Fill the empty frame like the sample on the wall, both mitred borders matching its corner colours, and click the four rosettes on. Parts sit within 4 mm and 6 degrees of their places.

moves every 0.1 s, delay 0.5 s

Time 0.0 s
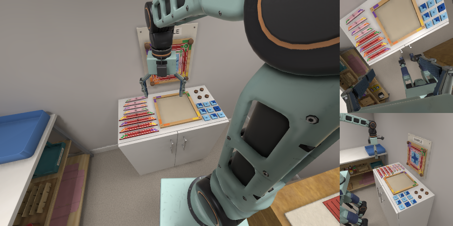C550 R494589354500600499600500502138e526496276

hold
B504501506
B514503521
B527507538
B536510551
B539511556
B536510552
B528507540
B514503521
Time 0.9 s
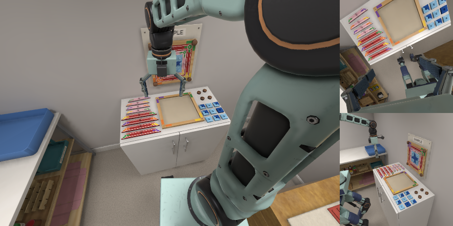C550 R493589354500600500600500502138e526496275

hold
hold
hold
hold
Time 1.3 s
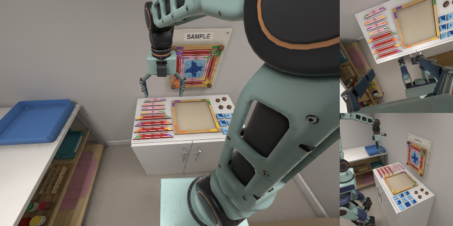C550 R494589354500600499600500502138e526496276

hold
R500502500500500500460
R497515501500501500460
R493530503500503500460
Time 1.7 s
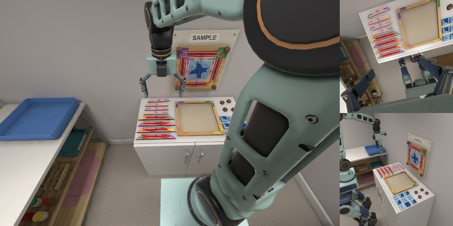C550 R494589354500600500600500502138e526496276

R490544504500504500460
R488553504500505500460
R487557504500506500460
R487557504501506500460
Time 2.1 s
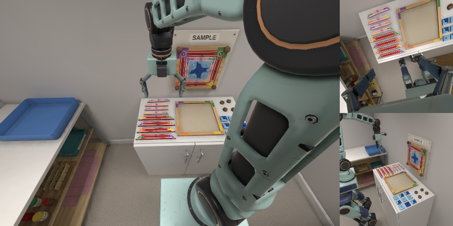C550 R494589354500600499600500502137e526496276

R487557504501506501460
R487558504501506501470
R487557505501506501500
R487556504501506501500
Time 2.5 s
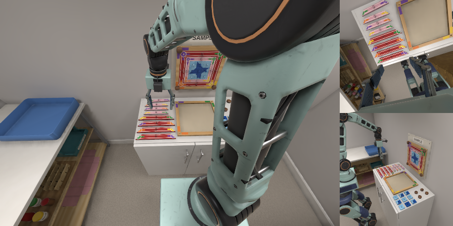C550 R489611356501600499600499494081e521498284

R488551503501506500500
R491543503501505500500
R494526502501503501500
R496511502501502501500
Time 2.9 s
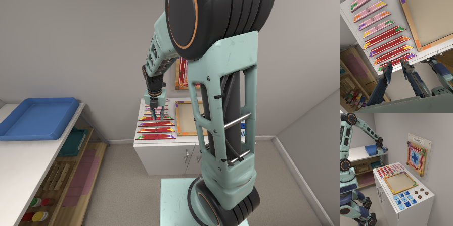C550 R483636358500600499599499485029e512505298

hold
hold
hold
hold
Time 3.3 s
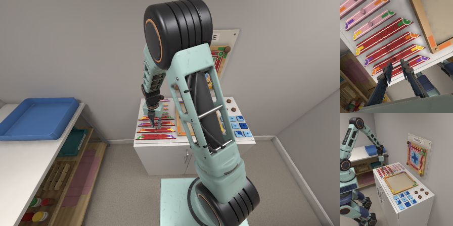C550 R479657359501600499597499477029e503516311

hold
hold
hold
R500507500
R499513501499500500500
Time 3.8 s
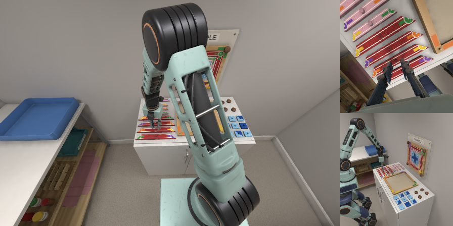C550 R478658360500600500597500476029e501517313

R499515501
R500513501
R500509500
R500504500501500500471
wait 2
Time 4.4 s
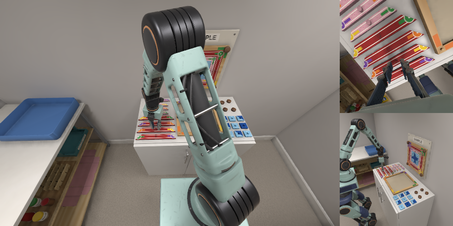C550 R478661360500600499597500476029e501519315

hold
hold
hold
R500498500
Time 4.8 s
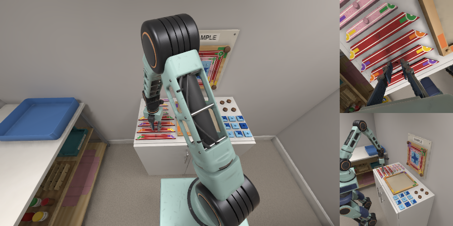C550 R478665360500600500597500476028e500521317

R500488500
R502477500
R515475500
R531481500
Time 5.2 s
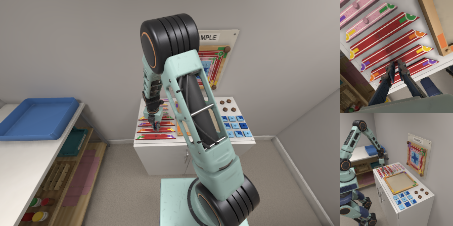C550 R478665360500600500597500476012e499521317

R547486500
R557490500
R560494500
R560497500
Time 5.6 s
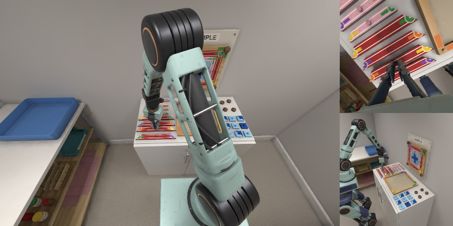C550 R478660360500600500597500476012e501518314

R560500500
R561501499
R560502499
R558504500
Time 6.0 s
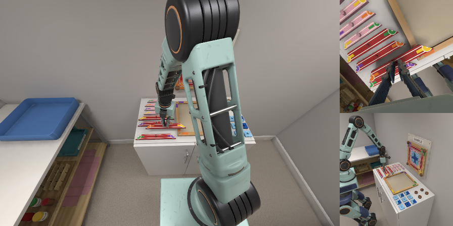C550 R497653360499600500597501476012e513511311

R551510500
R542513500
R528511500
R515507500
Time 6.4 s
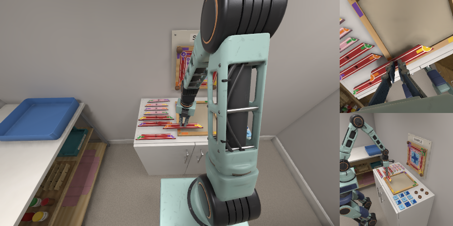C550 R524652359499600500597501476012e527509311

R506503500
hold
hold
hold
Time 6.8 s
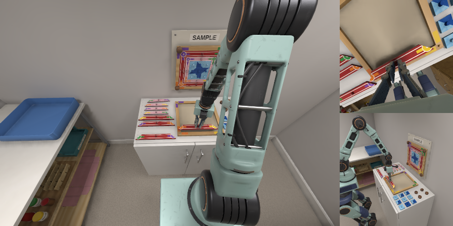C550 R546656359499600500597501476012e539511314

hold
hold
hold
R498501500
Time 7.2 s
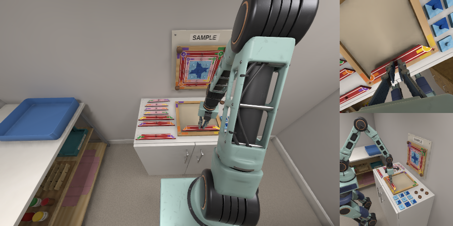C550 R551658359500600500597500476012e541513315

R497502501
R497503501
R499504501
R500504500
R500504500
R500504500
R500504500
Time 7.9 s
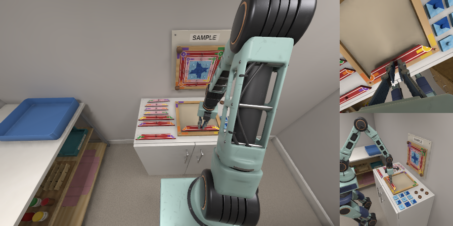C550 R550659359500600500597500476012e541513316

R501504499
R501504498
R500503498
hold
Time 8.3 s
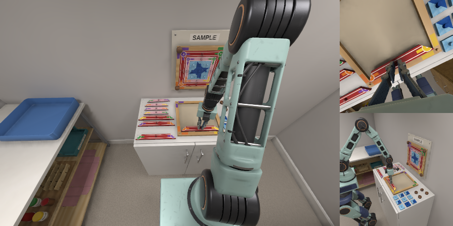C550 R549660359500600500597500476012e541514317

R500501500
R500501500
hold
hold
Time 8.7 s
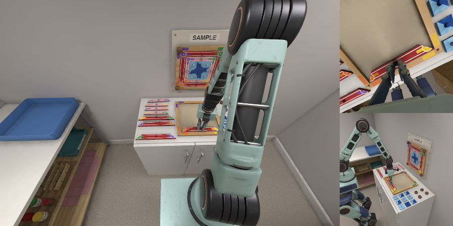C550 R550662359500600500597500476012e541515318

hold
R500501500500500500510
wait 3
R500494500
R500484500
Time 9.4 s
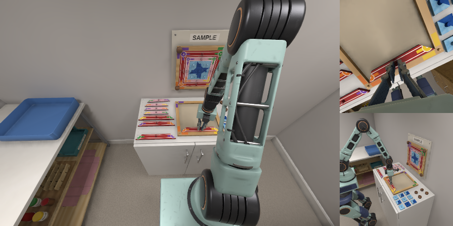C550 R550663359500600500597500476012e541515318

R492480499500503500507
R477485496500509500500
R461490494499517500500
R449493492499525500500
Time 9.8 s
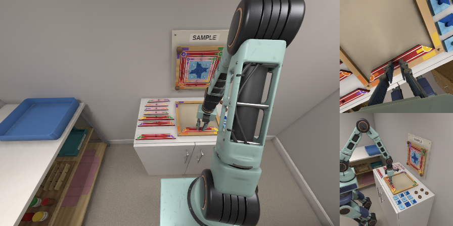C550 R550663358500600500597500476022e541515318

R442494491500530500500
R440496490500532500500
R440499490499532500500
R441501491499531501500
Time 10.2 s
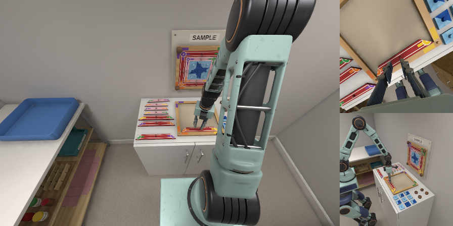C550 R543655358500600500594500467029e537511313

R441502490500531501500
R441503490500532500500
R445506491500530500500
R453510492500527501500
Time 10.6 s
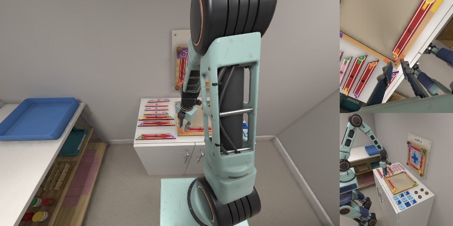C550 R521653354500600500574500433029e520508308

R466510494500521501500
R480507497500512501500
R490504499500506501500
R497502499
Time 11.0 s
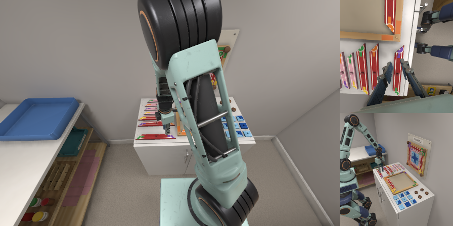C550 R492654350500600499529499404029e503510303

hold
hold
R500500500
hold
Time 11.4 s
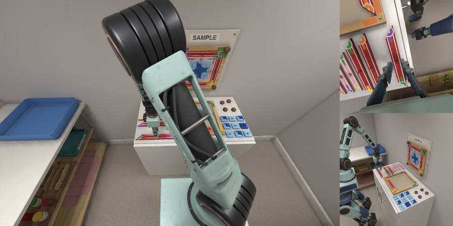C550 R479658348500600499503499400029e491515301

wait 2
R500506500
R499512500
R499513501
R500510501
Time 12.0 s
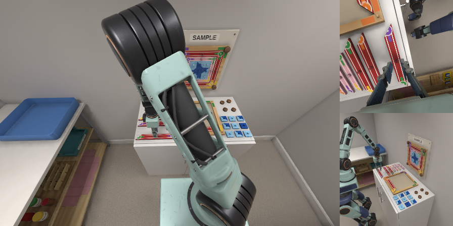C550 R479658348499600499502499400029e491515301

R500507500
R500504500501500500471
hold
hold
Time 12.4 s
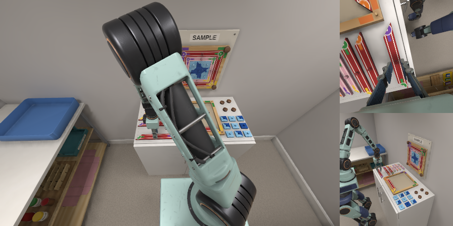C550 R478662347500600499502499400029e490517303

R500500500
hold
hold
R500498500
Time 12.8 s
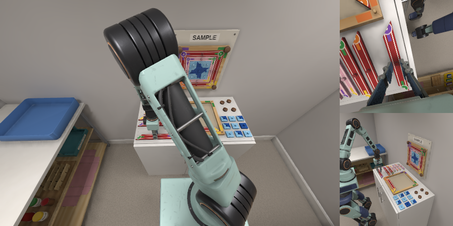C550 R478665348500600500502500400022e489519305

R500487500
R501477501500499500500
R507477506500494500500
R514483512500486500500
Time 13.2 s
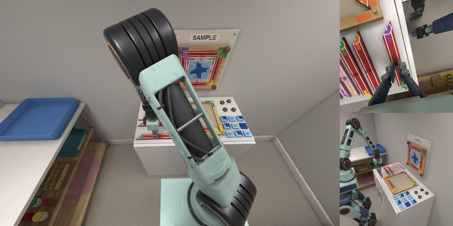C550 R478664348500600500502500400012e489519305

R519489519499478500500
R523493523500471499500
R525495525500467500500
R526496524500468500500
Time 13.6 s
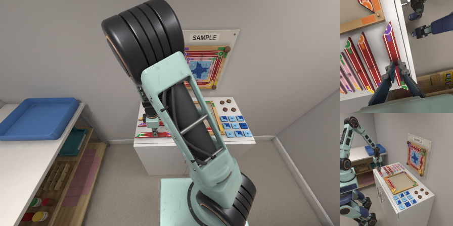C550 R478659348499600500503500400011e491515302

R526497524501468500500
R525498524501467500500
R526498524501467499500
R526498524501468499500
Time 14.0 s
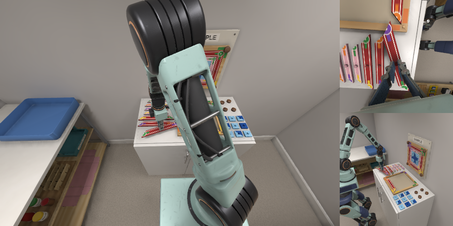C550 R488653356500600499540500408011e498513304

R525498524500467500500
R525499524500467500500
R526500524501467500500
R525500524501468500500
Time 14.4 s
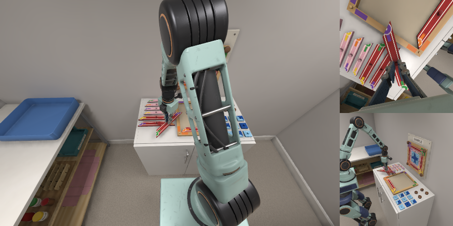C550 R498652366500600500575500434011e508514312

R526499525501467500500
R526500524500467500500
R525501524500467500500
R525502524501467500500
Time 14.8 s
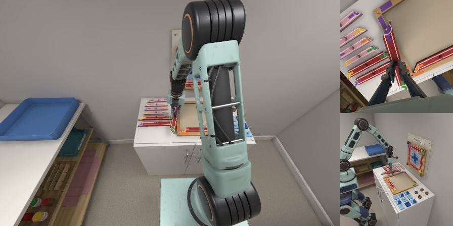C550 R509652377500600500598500479011e518516319

R526502524501467500500
R526501524501468500500
R525502524500468500500
R525503524500467500500
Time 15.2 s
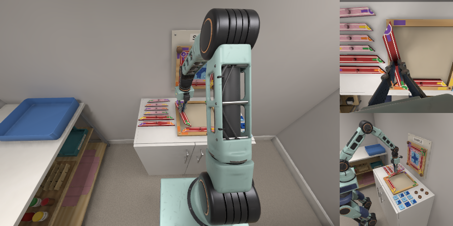C550 R522652388499600500594501535011e529520325

R525503524501467500500
R525503523501468500500
R522506520501471499500
R517508516500475500500
